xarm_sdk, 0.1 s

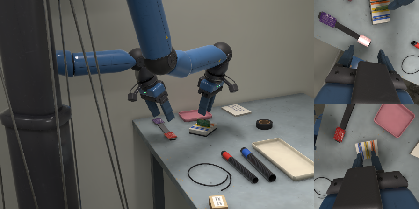R 478 -295 886, 7 28 -96, 97 -23 0, 29. L 376 -172 896, 23 -26 -94, -55 -83 9, 73. Camera -1180 -741 1539, 88 33 -34, 34 -94 -5
right.set_servo_cartesian([477.8, -294.9, 886.3, 179.9, -16.9, 76.8])
right.set_gripper_position(258)
left.set_servo_cartesian([375.6, -171.7, 895.6, 174.4, -19.4, -31.9])
left.set_gripper_position(662)

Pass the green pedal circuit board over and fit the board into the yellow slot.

right.set_servo_cartesian([476.5, -299.7, 913.3, 180.2, -17.0, 76.8])
left.set_servo_cartesian([375.8, -171.8, 895.9, 174.4, -19.4, -31.9])
